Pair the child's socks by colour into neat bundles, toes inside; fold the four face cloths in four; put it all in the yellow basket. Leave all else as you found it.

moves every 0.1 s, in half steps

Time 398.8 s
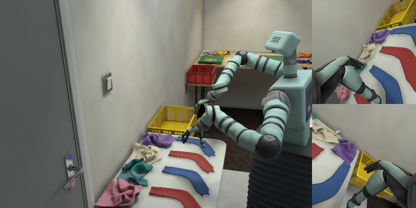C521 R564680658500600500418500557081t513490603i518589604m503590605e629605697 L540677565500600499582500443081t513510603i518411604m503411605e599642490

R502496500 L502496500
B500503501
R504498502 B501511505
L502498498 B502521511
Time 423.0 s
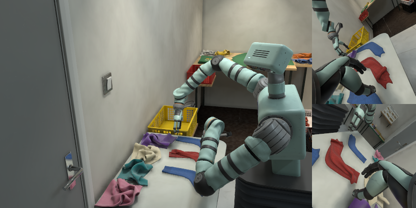C521 R527694637500600500467500406044t513511604i518568605m504568605e584601649 L557694575500600500527500404046t513490604i517431605m504432605e543680489

R493496473 L493498475 B500487500
R493496471 L493498473 B500486500
R493496469 L493498471 B500485500
R493496471 L493498469 B500485500
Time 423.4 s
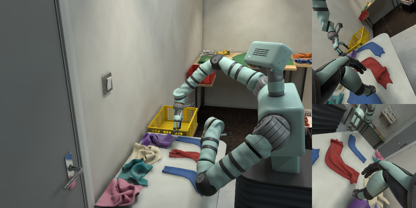C521 R527694637500600500467500406044t513511604i518568605m503568605e584600653 L557694575500600500527500404046t513490604i517431605m504432605e544680488

R493498471 L493498469 B500485500
R493498469 L493496469 B500484500
R492496467 L491496469 B500484499
R492496467 L491498469500500500500 B500484499
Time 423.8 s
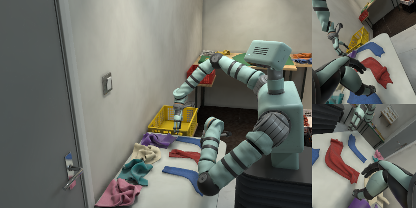C521 R527694637500600500467500406044t513511604i518568605m504568605e584600657 L557694576500600500527500404046t513490604i517431605m504432605e546679488

R492496467 L492498467 B500483500
R492496467 L492498467 B500483500
R492496467 L491498469 B500484500
R490496467 L490498467 B500484500
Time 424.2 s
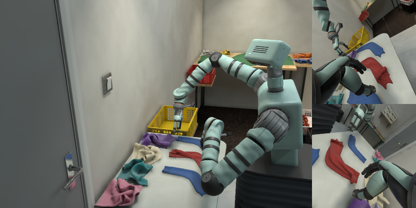C521 R527694637500600500467500406044t513511604i518568605m504568605e584599661 L557694575500600500527500404046t513490604i517431605m504432605e549678486

R492498467 L490498467 B500483500
R493498469 L493498469 B500483500
R493496471 L493496471 B500484500
R493496471 L493498471 B500485500
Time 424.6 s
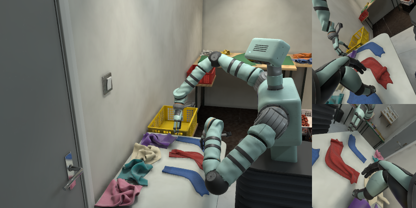C521 R527694638500600500467500406044t513511604i518568605m504568605e583599664 L557694576500600500527500404046t513490604i517431605m504432605e553676485

R493496471 L493498471 B500485500
R495498470 L493498471 B500486500
R495498472 L493498473e513498472 B500486500
R493496475 L493498475 B500487500
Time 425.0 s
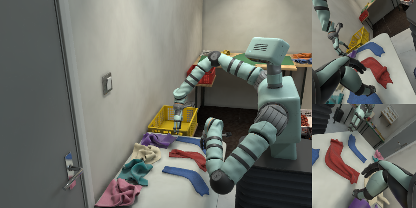C521 R527694637500600500467500406044t513511604i518568605m503568605e583599667 L557694575500600500527500404046t513490604i517431605m504432605e557674484

R495496476 L495498476 B500488500
R495496476 L496496478 B500488500
R496498478 L496496478 B500489500
R496498482 L496498482 B500490500
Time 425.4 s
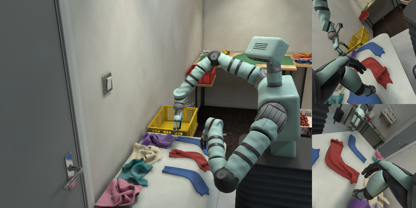C521 R527694637500600500467500406044t513511604i518568605m504568605e583599669 L557694575500600500527500404046t513490604i517431605m504432605e561672483

R496496482 L496498482 B500491500
R496496484 L496498484 B500492500
R499496486 L497498486 B500493500
R499496488 L499498488 B500494500
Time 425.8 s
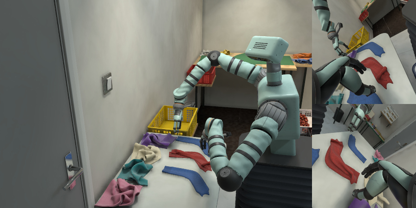C521 R527694637500600500467500406044t513511604i518568605m504568605e583599671 L557694575500600500527500404046t513490604i517431605m504432605e564671483

R499498490 L499498490 B500495500
R501498494 L499498492 B500496500
R502496496 B500497500
L502496498
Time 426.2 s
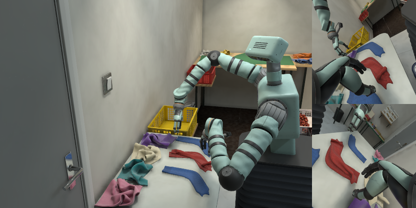C521 R527694638500600500467500406044t513511604i518568605m504568605e583599672 L557694576500600500527500404046t513490604i517431605m504432605e565670483

R502498498
R502498498
hold
hold
hold
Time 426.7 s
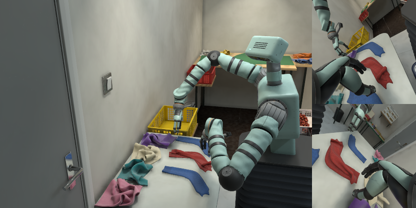C521 R527694637500600500467500406044t513511604i518568605m504568605e583599672 L557694575500600500527500404046t513490604i517431605m504432605e565670483

L503504508
L503512514
L504518518
L504522522502502502500
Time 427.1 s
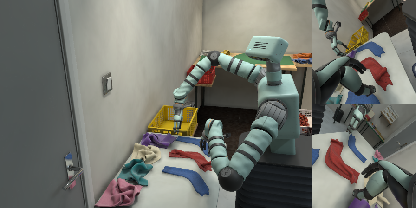C521 R527694637500600500467500406044t513511604i518568605m503568605e583599672 L557697578500600500527500404046t513490604i517431605m504432605e565673485

L505528524
L505532524502502500500
L504534520502502500500
L504534516
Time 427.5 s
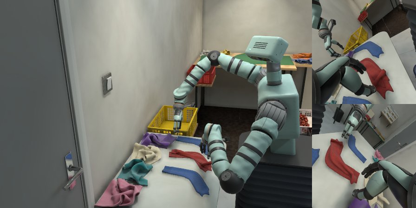C521 R527694637500600500467500406044t513511604i518568605m503568605e583599672 L558705583500600501525501403046t513490604i517431605m504432605e568679489

L503534514502502502500
L503536510
L503536506
L502536502
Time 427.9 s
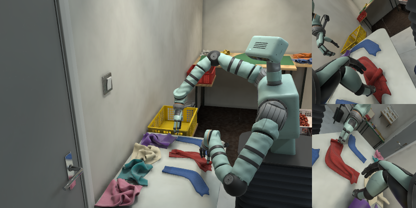C521 R527694637500600500467500406044t513511604i518568605m503568605e583599672 L558713585500600502524502403046t513490604i517431605m504432605e572683490

L502532500e522516500
L502530500e520516502
L502524500
L502516500
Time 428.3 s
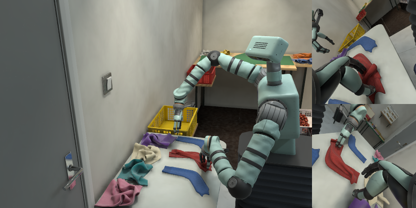C521 R527694637500600500467500406044t513511604i518568605m504568605e583599672 L558721585500600502524502403046t513490604i517431605m504432605e577686490

L502508500
hold
hold
Lt500495500i500505500m500505500
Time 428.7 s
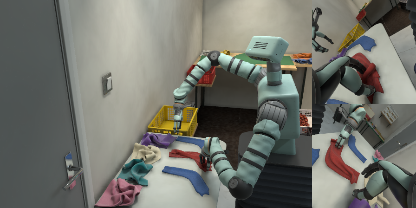C521 R527694637500600500467500406044t513511604i518568605m503568605e583599672 L558722585499600502524502403046t513490604i517431605m504432605e577686490

hold
Lt500495500i500505500m500505500
Lt500496500i500505500m500505500
Lt500496500m500505500
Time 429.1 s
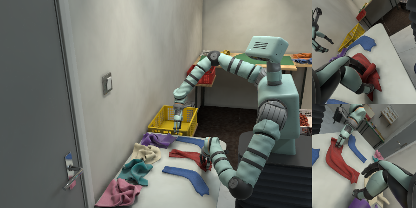C521 R527694637500600500467500406044t513511604i518568605m504568605e583599672 L558722585499600502524502403034t513484604i517437605m504438605e577686490

Lt500496500i500505500m500505500
Lt500496500i500504500m500505500
Lt500496500i500504500m500505500
Lt500496500i500505500m500505500
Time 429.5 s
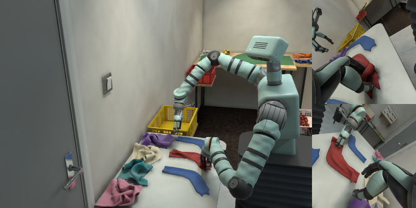C521 R527694637500600500467500406044t513511604i518568605m504568605e583599672 L558722585499600502524502403025t513480605i517442605m504444605e577686490

Lt500496500m500504500
Lt500495500i500505500m500504500
Lt500495500i500505500m500504500
Lt500495500i500505500m500504500
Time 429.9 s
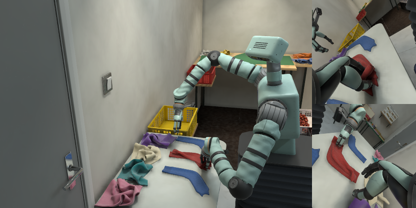C521 R527694637500600500467500406044t513511604i518568605m503568605e583599672 L558722585499600502524502403014t513475605i517448605m504449605e577686490

Lt500495500i500505500m500504500
Lt500495500i500505500m500504500
Lt500494500i500505500m500504500
Lt500494500i500506500m500504501
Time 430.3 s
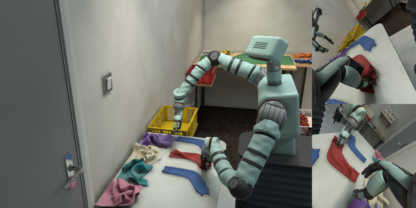C521 R527694637500600500467500406044t513511604i518568605m504568605e583599672 L558722585499600502524502403006t513471605i517452606m504453605e577686490

Lt500493499i500506499m500505500
Lt500492499i500508499m500506500
Lt500496499i500504499m500506499
Lt500491497i500505498m500503498
Lt501482494i499511496m500505497
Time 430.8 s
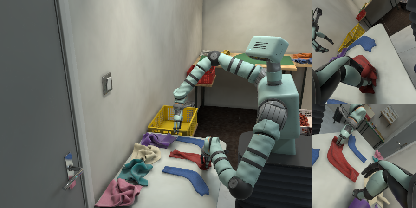C521 R527694637500600500467500406044t513511604i518568605m503568605e583599672 L558721585499600502524502403003t513472606i518455606m503456606e577686491

Lt502474490i498515494m500507496
Lt502473489i498517493m501508496
hold
hold
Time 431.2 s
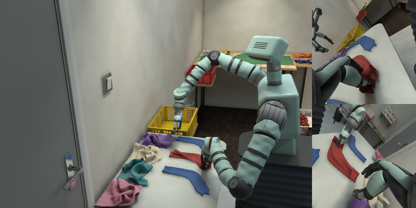C521 R527694637500600500467500406044t513511604i518568605m503568605e583599672 L558722585499600502524502403002t513470606i518456606m504456606e577686490

hold
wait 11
L502502500500502500500
hold
L504500500500500500500
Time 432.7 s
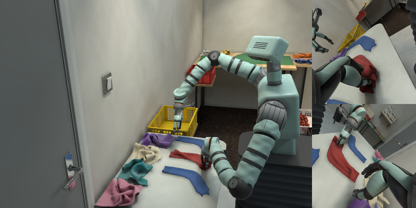C521 R527694637500600500467500406044t513511604i518568605m503568605e583599672 L558722585499600502523503403002t513471606i519456606m504456606e577686490

hold
L502502500
hold
hold
L502494502496500498500
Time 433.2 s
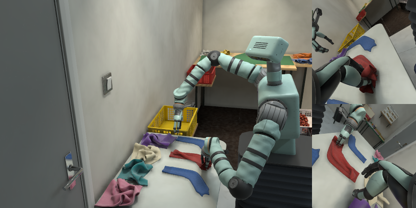C521 R527694637500600500467500406044t513511604i518568605m503568605e583599672 L558721585500600502524502403002t513471606i519456606m504456606e577686490

L500488504492500499500
L501480506488500497500
L501474508485500496500
L501472508481500496500
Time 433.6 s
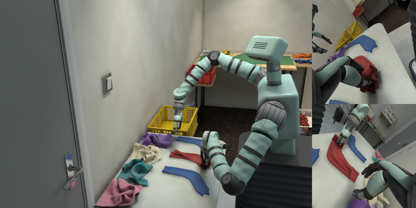C521 R527694637500600500467500406044t513511604i518568605m504568605e583599672 L558717586502600492524492403002t513471606i519456606m504456606e571685495

L499474510479502496500
L499480512479502494500
L499486512479500494500
L499490512479500496500
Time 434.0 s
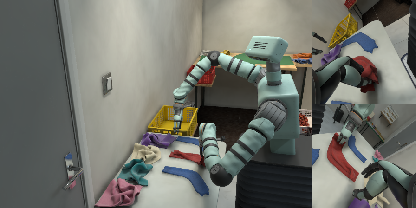C521 R527694637500600500467500406044t513511604i518568605m503568605e583599672 L557714588506597476523476406002t513471606i519457606m504456606e561681504

L497490514479500496500t502473489
L498492516481500494500
L498494518481500494500
L498494518479500496500
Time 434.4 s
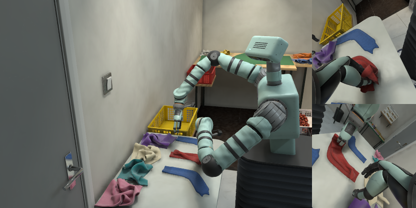C521 R527694637500600500467500406044t513511604i518568605m503568605e583599672 L556713592509592462522461411002t513471606i519457606m504456605e554676514

L498496518479500496500
L498498516479500494500
L498500516481500494500
L498504518481500496500
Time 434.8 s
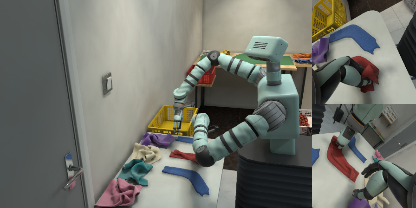C521 R527694638500600500467500406044t513511604i518568605m504568605e583599672 L555713595513584448520447418001t513471606i519457606m504457605e549671525

L498510516481500496500e497492549
L498514516481500496500e501498544
L499516514483500496500
L501514510488500497500
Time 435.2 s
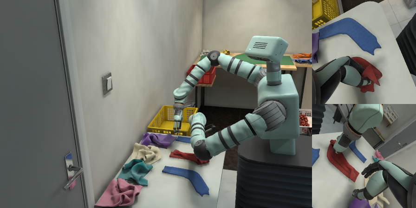C521 R527694638500600500467500406044t513511604i518568605m503568605e583599672 L555717598516576437518435426001t513471606i519457606m504457605e548669535

L501510508492502499500
L500504502
hold
hold
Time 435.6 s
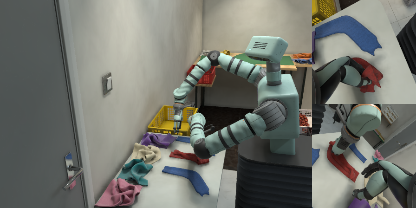C521 R527694638500600500467500406044t513511604i518568605m504568605e583599672 L555718599516574435517433428001t513471606i519457606m504457605e548669538

hold
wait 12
L500500504
L499500510
L499500512
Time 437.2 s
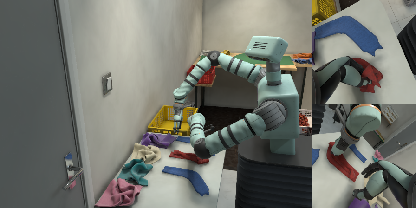C521 R527694637500600500467500406044t513511604i518568605m503568605e583599672 L554718600516574435517433428001t513471606i519457606m504457605e549669539

L499500510
L501498506
hold
hold
L500498500t502473489i497514493
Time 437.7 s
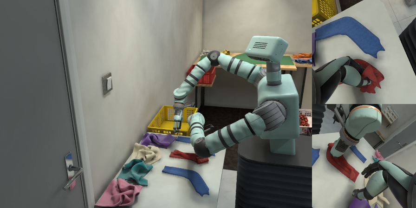C521 R527694638500600500467500406044t513511604i518568605m503568605e583599672 L554719602516574435517433428001t513471606i519457606m504457605e549669540

L500496500t501481493i498508496m499503498
Lt500495497i498496499m499494499
L502496502t500506499i499488500m499488500
L500496502t500509499i499488499m500488500
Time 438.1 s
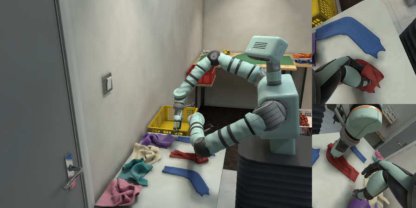C521 R527694638500600500467500406044t513511604i518568605m503568605e583599672 L554718602516574435517433428007t512471605i518452605m503451605e549669541

Lt500510499i499489499m500491500
L502494500t500504500i499495500m500496500
L502494502i500499500
Li500501501m500500501
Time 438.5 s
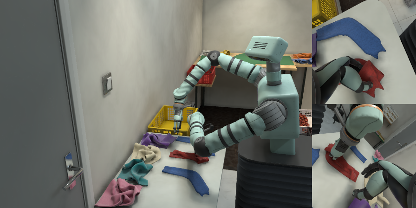C521 R527694638500600500467500406044t513511604i518568605m503568605e583599672 L554718603516574435517433428024t512479604i517442605m503443605e549669541

hold
hold
hold
L501494506
L497488514
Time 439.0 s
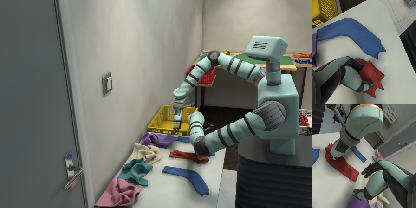C521 R527694638500600500467500406044t513511604i518568605m503568605e583599672 L554718603516574435517433428023t513478605i517443606m503443606e549668542

L496482521
L496478523
L497476514506498503500
L500472504513496505500
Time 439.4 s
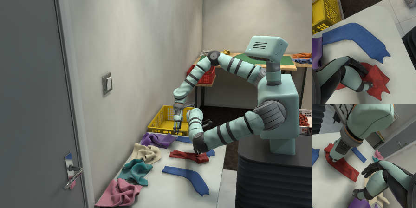C521 R527694638500600500467500406044t513511604i518568605m503568605e583599672 L553714608515576436518435427023t513478605i517443606m503443606e548666545

L502472498519494506500
L502472496523492508500
L501472494523492508500
L501472494523494506500e504516465
